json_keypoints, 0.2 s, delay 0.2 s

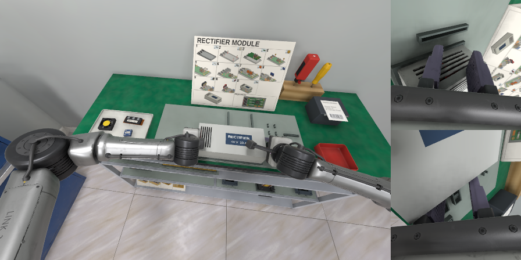R 474 -313 69, 66 -15 -74, 73 -14 67, 36. L 535 -23 66, 66 -14 -74, 72 -16 67, 36. Camera 230 -7 586, 55 -5 -84, -9 -100 0
{"right": {"points": [394.8, -295.6, 157.2, 453.4, -309.3, 49.7, 494.0, -316.9, 87.3]}, "left": {"points": [456.4, -5.6, 154.6, 555.6, -27.3, 84.8, 515.3, -18.5, 47.2]}}

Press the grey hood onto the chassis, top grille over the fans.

{"right": {"points": [398.2, -292.6, 151.8, 454.1, -304.3, 42.6, 495.5, -313.1, 79.2]}, "left": {"points": [457.5, -12.9, 152.6, 555.1, -33.4, 80.2, 513.7, -24.9, 43.6]}}
